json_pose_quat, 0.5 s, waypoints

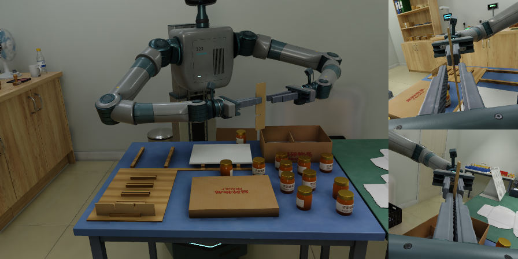R 545 -15 249, 0 100 0, 100 0 0, 2. L 546 53 244, 0 -100 0, -100 0 0, 20. Base. Camera 1588 -747 603, -86 38 -35, 42 91 -5
{"right": {"position": [0.545, -0.015, 0.249], "rotation": [0.500, -0.500, -0.500, -0.501], "gripper": 0.002}, "left": {"position": [0.546, 0.053, 0.244], "rotation": [0.500, 0.501, -0.500, 0.499], "gripper": 0.020}, "base": [0.000, 0.000, 0.000]}

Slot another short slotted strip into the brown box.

{"right": {"gripper": 0.000}, "left": {"position": [0.545, 0.014, 0.220], "rotation": [0.499, 0.502, -0.498, 0.501]}}
